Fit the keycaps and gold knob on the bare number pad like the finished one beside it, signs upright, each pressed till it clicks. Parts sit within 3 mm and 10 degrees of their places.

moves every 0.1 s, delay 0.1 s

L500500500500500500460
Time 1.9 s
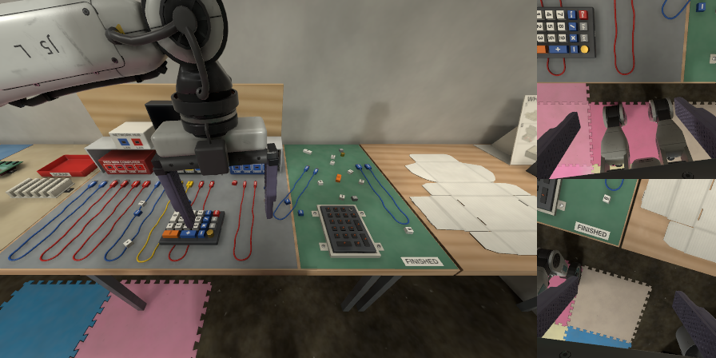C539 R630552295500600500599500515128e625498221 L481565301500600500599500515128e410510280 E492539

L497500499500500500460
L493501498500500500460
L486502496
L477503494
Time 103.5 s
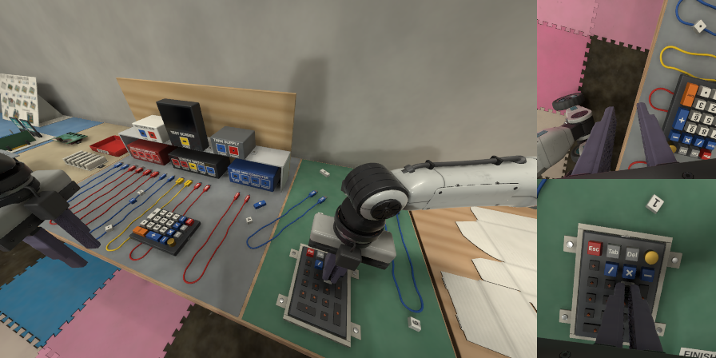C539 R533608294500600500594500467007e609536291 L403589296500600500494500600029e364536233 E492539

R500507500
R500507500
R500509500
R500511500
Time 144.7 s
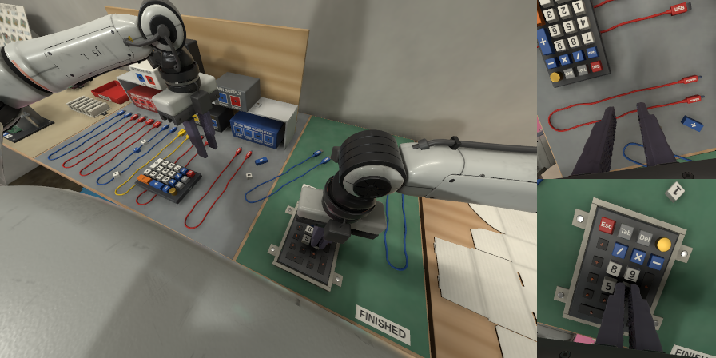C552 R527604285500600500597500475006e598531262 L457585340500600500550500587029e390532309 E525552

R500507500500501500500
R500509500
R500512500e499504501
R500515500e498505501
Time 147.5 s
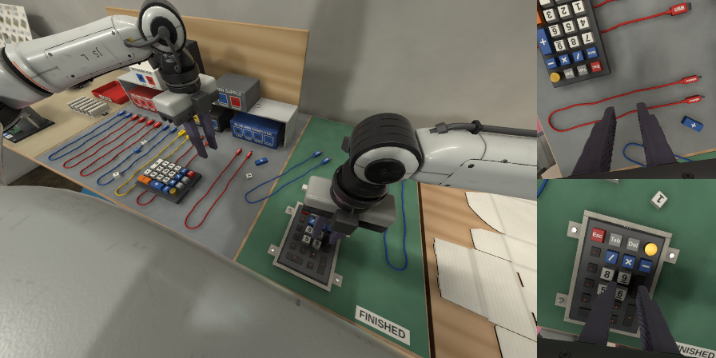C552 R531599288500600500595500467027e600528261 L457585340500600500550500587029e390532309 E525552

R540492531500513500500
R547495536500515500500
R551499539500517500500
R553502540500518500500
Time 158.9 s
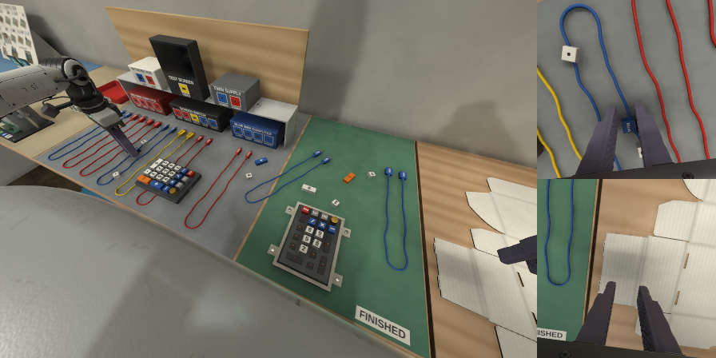C552 R609585270500600500591500460030e629529198 L375613367500600500418500557024e376535292 E525552

L500501501
L500500501500500500476
L500500500
hold
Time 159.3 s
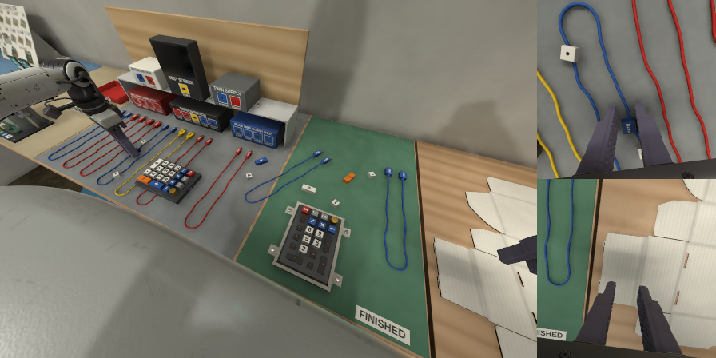C552 R609585270500600500591500460030e629529198 L375613367500600500418500557024e376535293 E525552

hold
hold
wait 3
L500495500
L501488499
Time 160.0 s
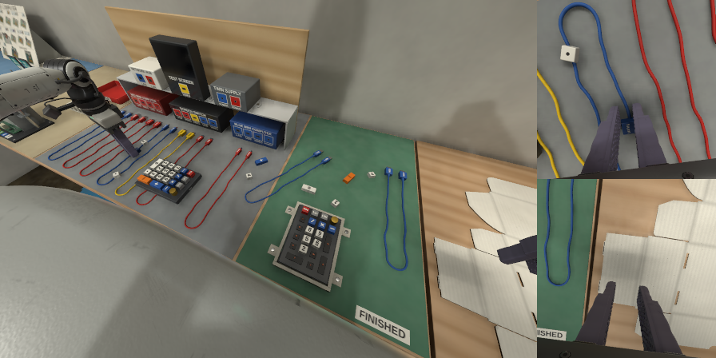C552 R609585270500600500591500460030e629529198 L375613367500600500418500557017e376535293 E525552

L509482496500501500500
L520478491500502500500
L534478484500503500500
L546482478499505500500
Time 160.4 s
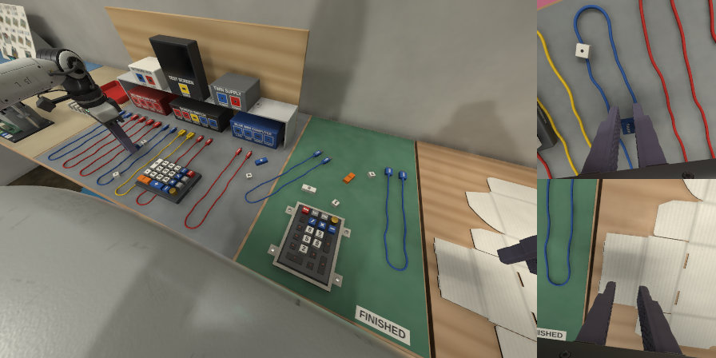C552 R609585270500600500591500460030e629529198 L378608366500600500419500558017e374534290 E525552

L554486475499507500500
L558489473499509499500
L560491472499511499500
L561493471499513499500
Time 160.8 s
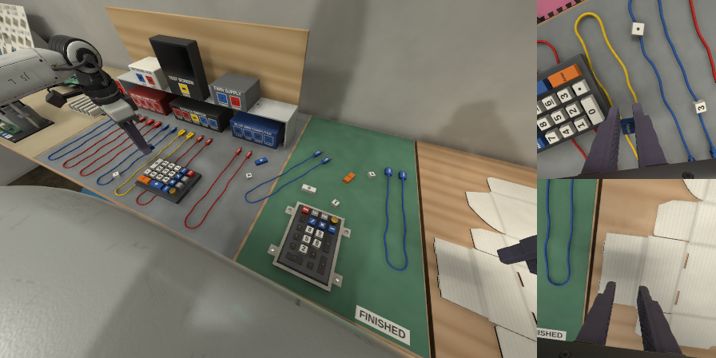C552 R609585270500600500591500460030e629529198 L402599355499600501425499566017e372533286 E525552

L562495472499515499500
L561496472499517499500
L561497472499518499500e514502523
L561498471499520499500
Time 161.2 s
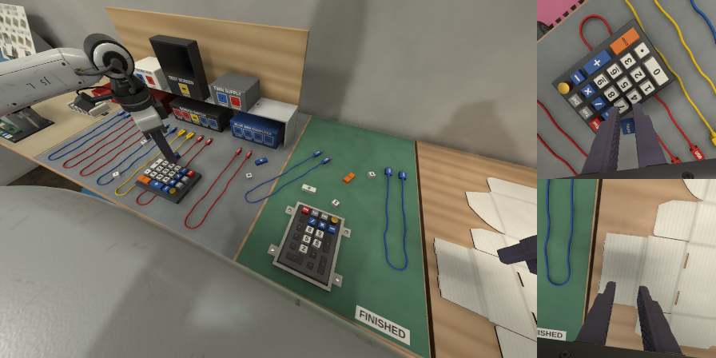C552 R609585270500600500591500460030e629529198 L425597345499600501439499579017e374533290 E525552

R500500500e499499499 L562498471499522499500e524501533
L561499472499523499500e530500537
L560499473499522500500e536501538
L560501472499521500500e543501539
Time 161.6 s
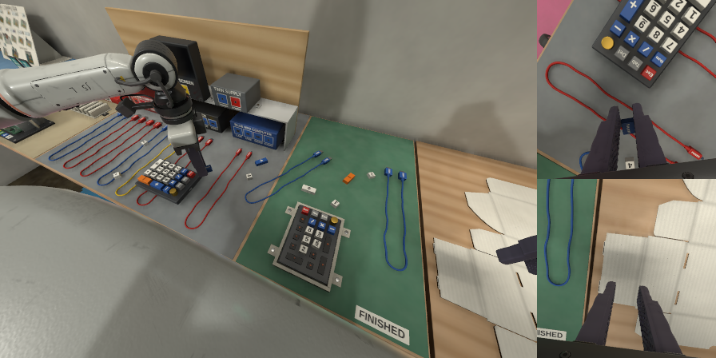C552 R609585270500600500591500460030e629529198 L455596331499600501470499595017e385534304 E525552

L561502472499519499500
L560502472500517499500
L560503472500515499500
L560504472499514499500
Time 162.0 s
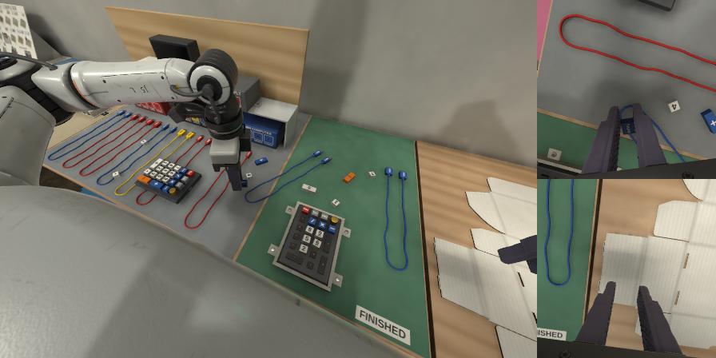C552 R609584270500600500591500460030e629529198 L478596320499600500496500600017e407535321 E525552

L558506474499512499500
L554507475500510499500
L544509479500508499500
L534510484500506499500
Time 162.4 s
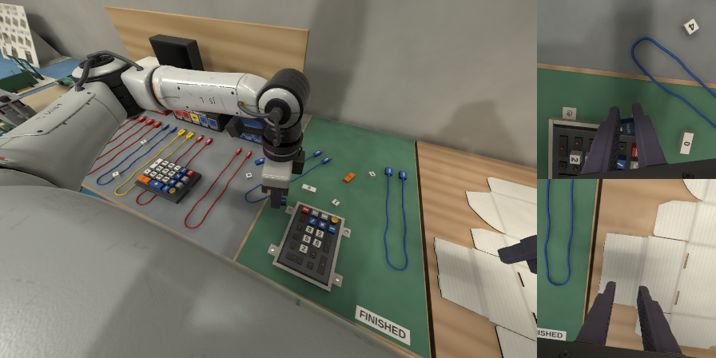C552 R609584270500600500591500460030e628529198 L506598307499600500517500598017e435537329 E525552

L522509491e523503499
L512508495500502499500e509501500
L504505498
hold
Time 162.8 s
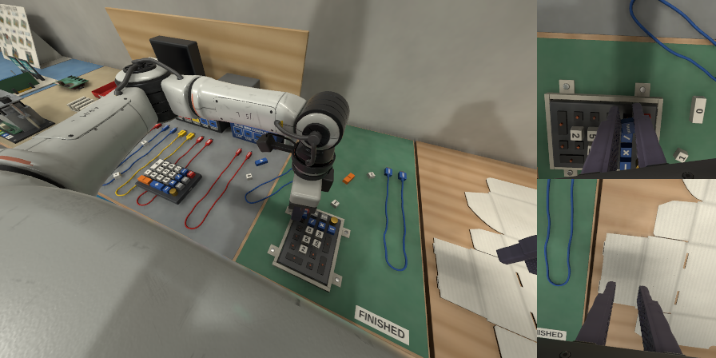C552 R609585270500600500591500460030e628529198 L516602302499600500523500597017e446539329 E525552

hold
hold
L499503500
L499505500500499500500
